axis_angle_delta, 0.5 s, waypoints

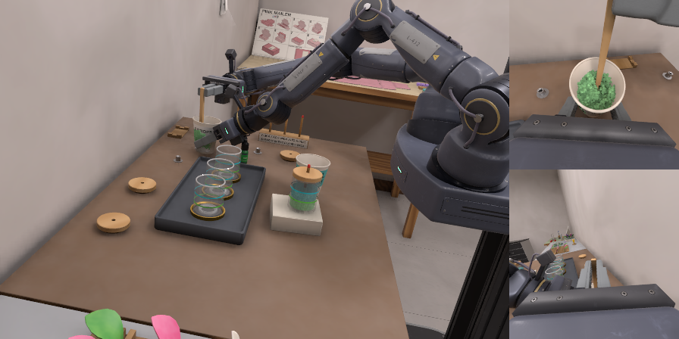R 689 -74 158, 32 95 1, 95 -32 -6, 9. L 673 -54 29, 78 -21 -59, -26 -97 0, 52. Base. Camera 420 1112 462, 9 -92 -39, -98 -14 12

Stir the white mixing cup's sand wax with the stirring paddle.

right position: -2.8 3.2 0.1; rotation: -0.75 -0.67 -0.02 6.0; gripper: 0.0
left position: -0.1 -0.1 0.0; rotation: -0.51 -0.40 -0.76 0.1; gripper: 4.9
base: 0.0 0.0 0.0
